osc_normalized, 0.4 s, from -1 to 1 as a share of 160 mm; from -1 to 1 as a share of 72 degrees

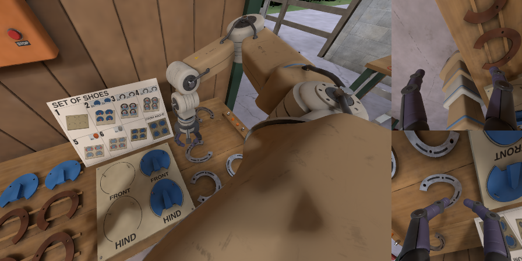R 310 -314 97, 0 0 -100, 73 68 0, 27, tips 0 -22 146, 0 21 146. L 308 309 98, 0 0 -100, 64 -77 0, 126, tips 0 75 146, 0 -74 147. Base. Head -51 50. Camera 67 -62 601, 40 -51 -76, -78 -62 0

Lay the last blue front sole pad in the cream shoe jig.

[0.000, 0.002, 0.001, 0.000, 0.000, 0.000, 0.58, 0.000, 0.000, 0.000, 0.000, 0.000, 0.000, 0.002, 0.001, -0.001, 0.000, 0.000, 0.000, -1.00, 0.000, 0.000, 0.000, 0.000, 0.000, 0.000, 0.033, 0.206, -0.122, 0.000, 0.000]
